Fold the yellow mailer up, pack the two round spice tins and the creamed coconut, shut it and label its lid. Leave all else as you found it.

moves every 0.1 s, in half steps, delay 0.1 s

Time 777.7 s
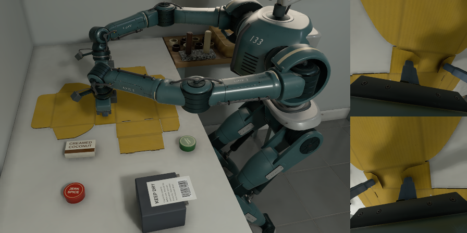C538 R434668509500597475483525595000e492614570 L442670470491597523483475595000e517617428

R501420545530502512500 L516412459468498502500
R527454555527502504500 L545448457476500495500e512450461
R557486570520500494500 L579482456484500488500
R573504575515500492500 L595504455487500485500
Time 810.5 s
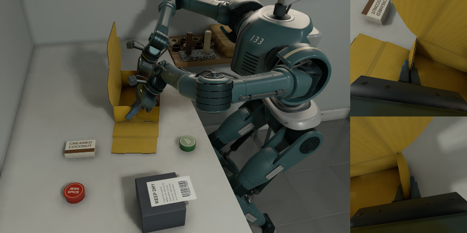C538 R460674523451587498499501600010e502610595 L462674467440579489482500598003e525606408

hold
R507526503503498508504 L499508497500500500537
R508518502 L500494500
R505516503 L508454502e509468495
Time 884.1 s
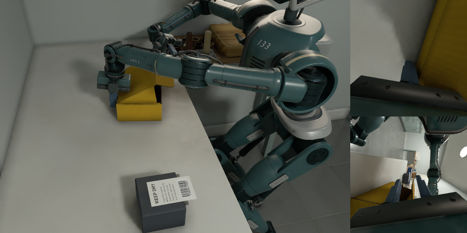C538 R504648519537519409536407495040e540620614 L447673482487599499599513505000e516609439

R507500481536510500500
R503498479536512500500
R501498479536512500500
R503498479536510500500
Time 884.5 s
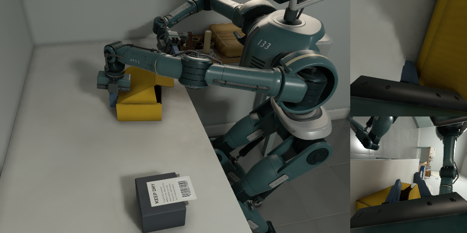C538 R505648515530542415533411468040e541615614 L447673482487599499599513505000e516609439

R503498479536510500500e482462487
R503498479536510500500
R502498477536512500500
R501500474536512500500
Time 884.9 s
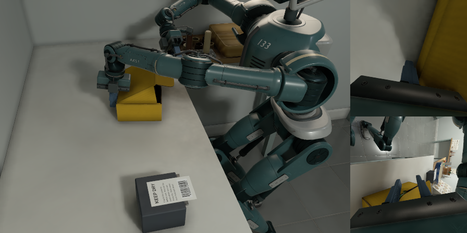C538 R506648510524564427529424442040e536607611 L447673481487599499599513504000e516609439

R500500469535510501500
R497502465533510500500
R496504462534510499500
R494504462536510500500
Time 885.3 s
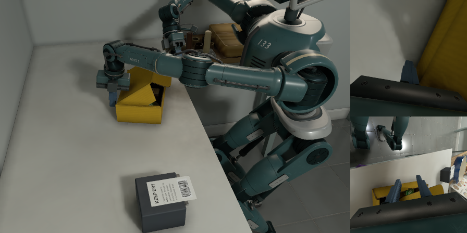C538 R507648503518581445523442422040e528596601 L447672481488599499599512504000e516609440

R492502461536510500500
R491500463536510500500
R491500463535510501500
R490500462535510501500e474446403
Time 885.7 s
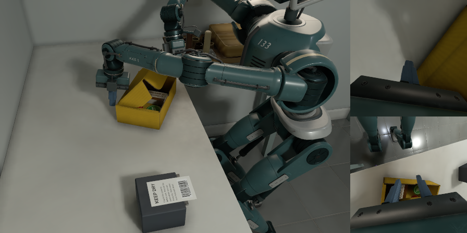C538 R507648496514593467515465407040e520584584 L447671481489599499599511503000e516609441

R490500462536508500500e478452398 L499518506
R490500462536508500500e482462396
R489502463537508498500e484472395
R491500467532508498500
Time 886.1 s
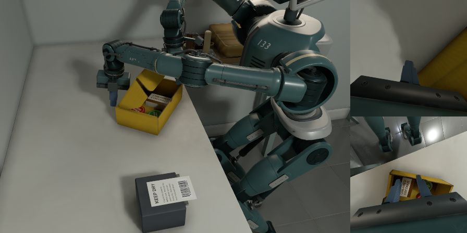C538 R505649487513599495506495400040e516575562 L448673482489599499599511504000e516609441

R494500480521504499500
hold
R498502499
hold
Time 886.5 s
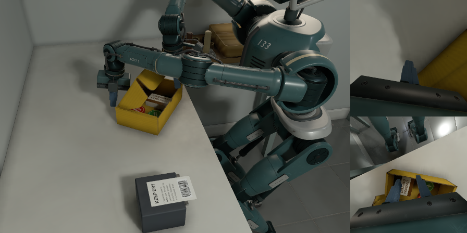C538 R505648486513599501504501400040e516574554 L447673482488599499599512504000e516609440

R503498499498502499530
R517478497499512506500 L493502501
R531454495502522514500 L492496503
R538442494503526517500 L495492502
R536440495503526517500 L496494500
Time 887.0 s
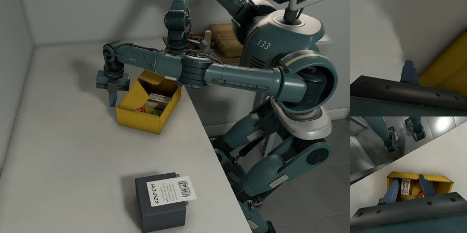C538 R509642485505600501492501400062e522565555 L447672482487599499599513504000e516609441

R518434500503526517500
R500428504505528518500
R485428508503526517500
R472438511502522514500
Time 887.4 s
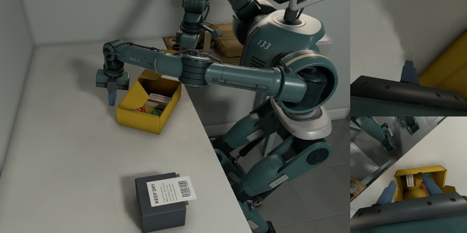C538 R512626485492600504472501404070e532555555 L446672482486599499599514505000e516609441

R445462522503514508500
R421486531
R410500534500500500500e478520514
R409504536
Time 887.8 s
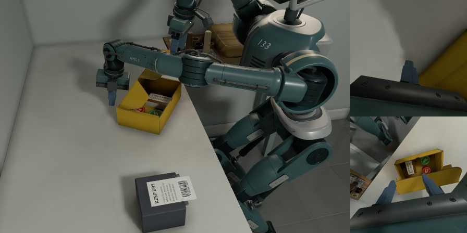C538 R499619490488599505463501407070e531557557 L446672482486599499599514505000e516609441

R410504534
R416510531
R445530522
R478546509 L502500501500502500500
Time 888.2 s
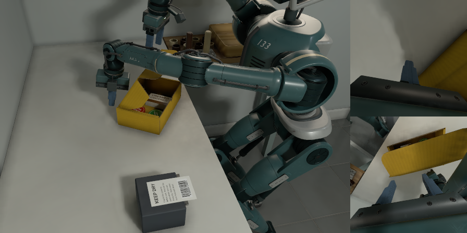C538 R480621498488599505463500407070e525563559 L446672482486599499599514505000e516609441

R508540497 L505498504501510503500
R525526490 L505494507501518503500
R533520487 L505492509501522503500
R535522488 L505494509500522504500
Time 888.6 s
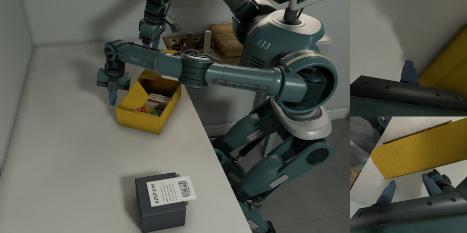C538 R482629497487599506463500407070e524563559 L447671483485599501599515495000e516608438

R533524487 L506494510500522504500
R530526488 L508492511501522503500
R528530489 L506494510501520503500
R527532491 L507494508500520504500
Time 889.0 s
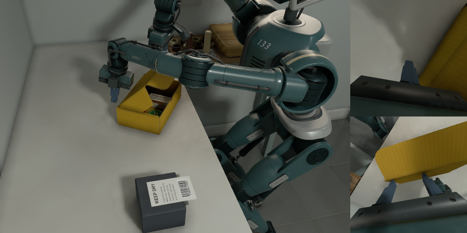C538 R489635494487599506463500407070e524563558 L448670485483598504596518479000e516607435

R524532492e500496491 L506494510500522504500
R521532493e501498489 L506494510501520503500
R513520495 L505498504502512501500
hold
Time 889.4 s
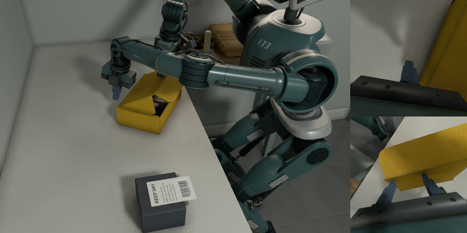C538 R494641492487599506464501407070e524563556 L450669487481598507591520465000e516606433

hold
R500500500
L502502501
L512510494499498497500
L524518487496496494500e502492486
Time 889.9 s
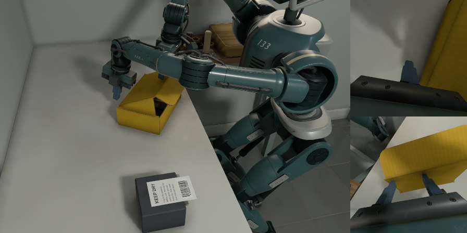C538 R494642492487599506464500407070e524563556 L450669487481598508591520465000e516606432

L529522485495494491500
L527520486497494492500
L518514491
R500498500 L509506495499500497500
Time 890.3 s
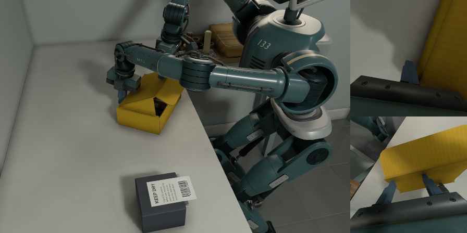C538 R494642492487599505463500407070e524563556 L456673484486599505594515468000e516605429

R503478499
R509460491498500499500
R534468466497498492500
R562486441494496484500
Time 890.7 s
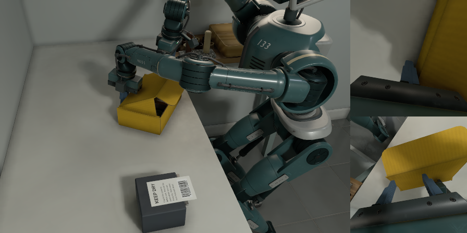C538 R496636491488599504464500407070e526561555 L457674484488599504594513468000e516606429

R575498427493496481500
R575508427493496481500
R558528444493498481500
R537550465493498481500
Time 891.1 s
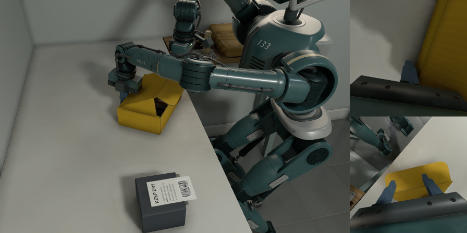C538 R512637475502600500467501406070e523563546 L457673484488599504594513468000e516606429

R515566483493498483500
R500570496495500487500
R496544503496500494500
R497514501
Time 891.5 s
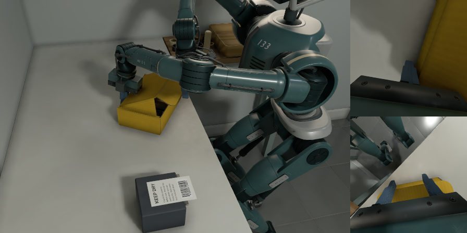C538 R514650472513599496467501406070e517571544 L457674484488599504594513468000e516606429

R499500502500500500500
hold
R497502501
R488510503501500503500 L500500500
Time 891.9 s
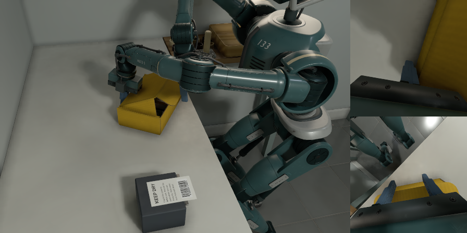C538 R514651472513599496467500405070e517571544 L457674484488599504594513468000e516606429

R476520508501500507500 L500498500
R471524510502498510500
R466522510506500512500 L500498500
R466518510505500513500
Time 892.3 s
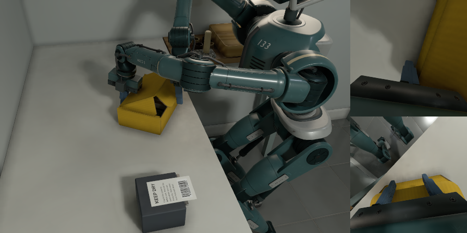C538 R508656474507600498468500405070e517572543 L457673484488599504594513468000e516605429

R468512511506500516500 L500500500
R471508510507500519500
R473506509507500519500e516480481
R482504505505500513500
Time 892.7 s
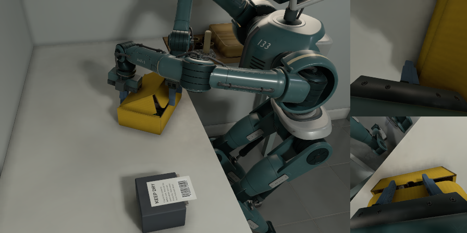C538 R502658476494600502468500405070e519569540 L457673484488599504594513468000e516605429

hold
hold
L500510500502500505500
L497516501503500508500
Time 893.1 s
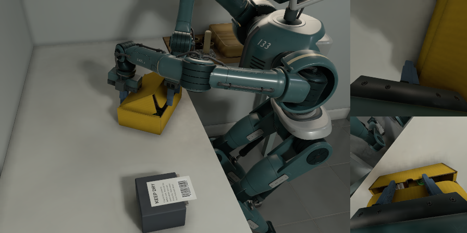C538 R501658477492600503468500405070e519569539 L457672484487599505594514468000e516605429

L497522501503500508500
R497498501 L497528501503500508500
L496534500503500508500
L494536499504498511500
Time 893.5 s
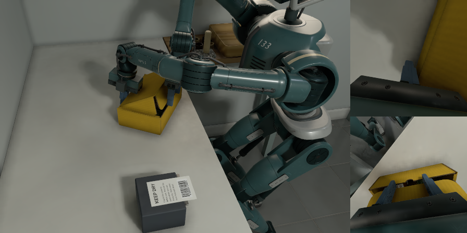C538 R502658477492600503468500405070e519569539 L457674484485599506593516468000e516606428

L496530500
L497514501
hold
hold
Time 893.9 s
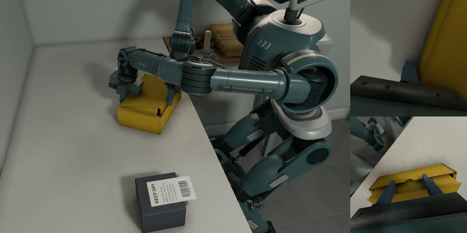C538 R502658476492600503468500405070e519569540 L456676484482598506593519469000e516606427

R505480498503500508500
R511458496507500519500
R500440500507500521500
R485436504507500521500
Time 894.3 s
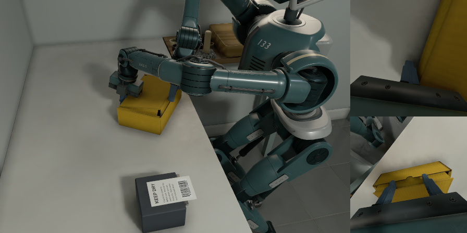C538 R502650476481598506468500405070e525562538 L456676484482598506593519469000e516606427

R466466510507500519500
R458506513505500513500 L497506501
R472534511504500506500 L492488503
R494546504 L484466501
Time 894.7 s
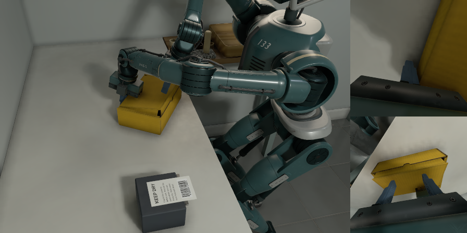C538 R495649478471595510468500405070e527561537 L455676484482598506593519469000e516606427

R503540499 L479448488
R503528499 L480442473
R503524499 L481440457e509468478
R503522499 L483442447
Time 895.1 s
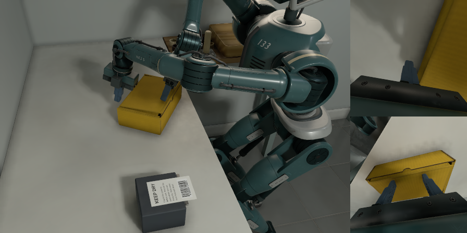C538 R496656478471595510468500405070e525563534 L451662477480598507593521469000e517601424

R503522499 L483440443
R503522499 L483446447
R502514501 L489466468
hold
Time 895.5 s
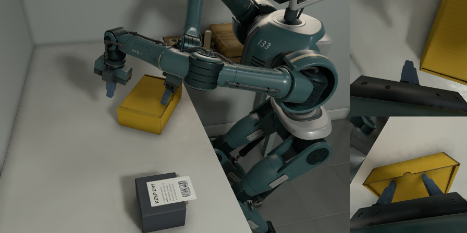C538 R496658478470595510467500405069e525564533 L448652469480598507593521469000e519597419

L499502497
hold
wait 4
L497502501
hold
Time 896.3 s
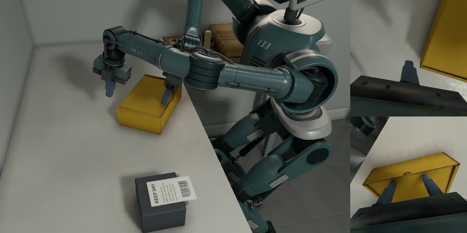C538 R496658478470595510467500405069e525564533 L448652468480598507593521469000e519597419

hold
hold
R509474509 L504470482500502500530
R515440516 L510444461501502503500
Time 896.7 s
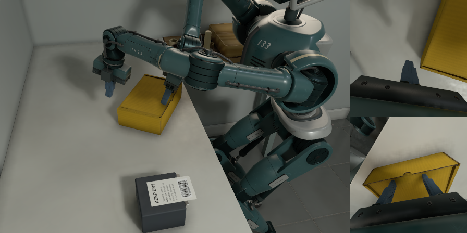C538 R497657479471595510468500405070e526563534 L448651467481598507593520469000e519596418

R507420517 L523452442504500511500e533466423
R492426516499500497500 L537482429507502519500e549474388
R461448512496500489500 L545508422510502525500
R435470511493500481500 L551520422512502526500
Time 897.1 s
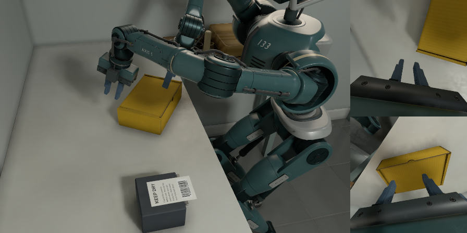C538 R494641483474596509468500405070e527559544 L455645452468594512589534469030e530591396

R424486510493500479500 L554522424512504526500
R422492509494500480500 L555518422511504528500
R422492509493500481500 L557514423511504528500e602532403
R428492507493500483500 L559514424512504526500e610538415
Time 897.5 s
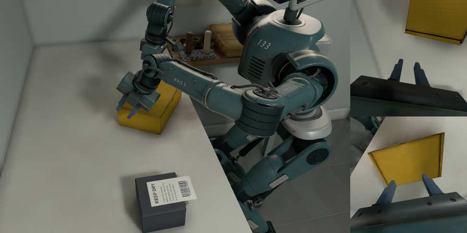C538 R477639485491599504468500405070e518569547 L468649435449584521578555471030e550598372

R455494505496500489500 L559510424512504526500e617544428
L561508420510504525500
L562504421510504525500
R500500500 L562504423510502525500
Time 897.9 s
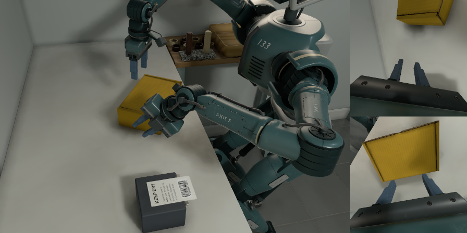C538 R472638486496600502468500405070e516573546 L481650418434570529565572474030e578609358

L562500423510502525500
L564498422511504523500
L566496423511504523500
L565498425510502525500e627552530
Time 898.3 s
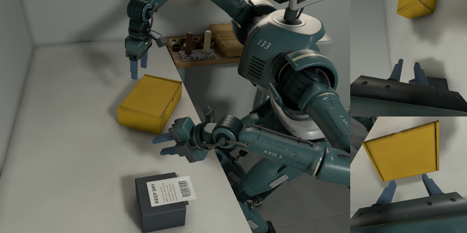C538 R472638486495600502468500405070e516573546 L495650401424553536549584480030e609620358

L566498423508502524500e615562542
L568496424509504522500
L569496427509504522500
L570496429508504524500
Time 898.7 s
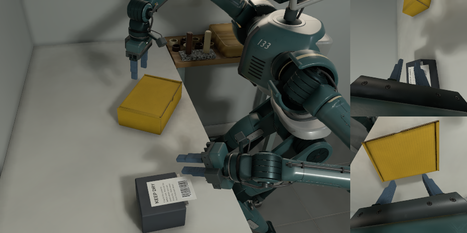C538 R472638486495600502468500405070e516573546 L510649384416536541533593486030e631635369

L570496429508504524500
L565496434507504521500
L541498460505502513500
hold
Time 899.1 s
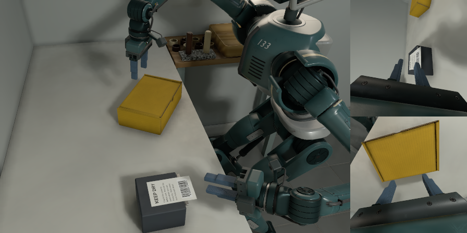C538 R472638486495600502468500405070e516573546 L524648372413520544518598491030e638648380

hold
hold
L492528503507500508500
L483552507514500518500
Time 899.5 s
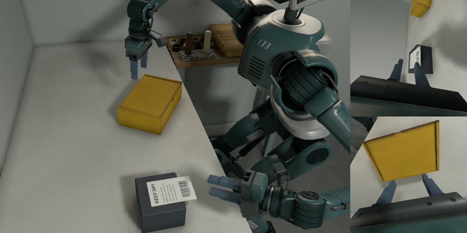C538 R472638486495600502468500405070e516573546 L523650372412518545516598493030e638650381

L477554511514498518500
L475544515511498514500
L473528514507500508500
L472514513
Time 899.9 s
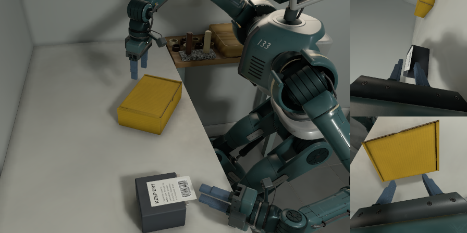C538 R472638486495600502468500405070e516573546 L517660375411504545505600502030e633661385

L472506516
L475502515
L485500508
L495500502
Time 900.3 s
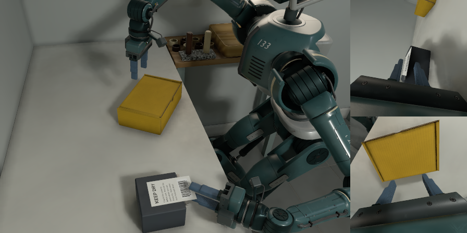C538 R472638486495600502468500405070e516573546 L512661377411504545505600501030e630662383

hold
L500500500
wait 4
L500498500
hold
hold
hold
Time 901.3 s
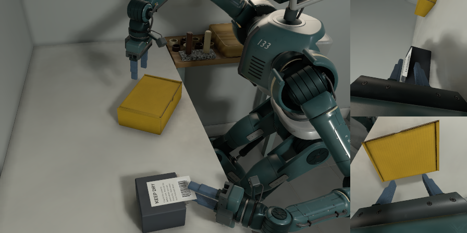C538 R472638486495600502468500405070e516573546 L512660378411504545505600501030e630661383

R500500500500500500470 L500500500500500500470
hold
hold
hold
hold
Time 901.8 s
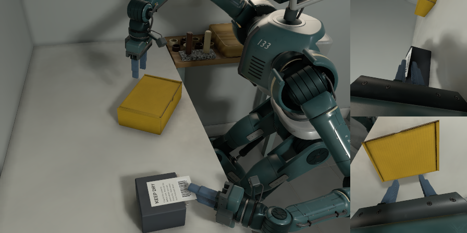C538 R472638486495600502468500405044e516573546 L512660378411504545505600501006e630661383

hold
L503498499
L506482501
L512456503
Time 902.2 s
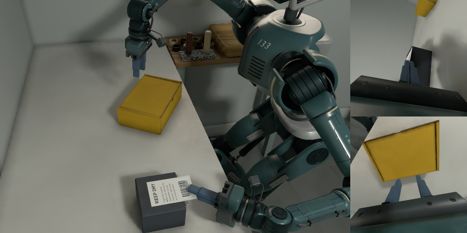C538 R471638486495600502468500405040e516573546 L512659378411504545505600501000e630661383

L513436504
L502434505493500497500
L480448508483500490500
L455464525477502484500
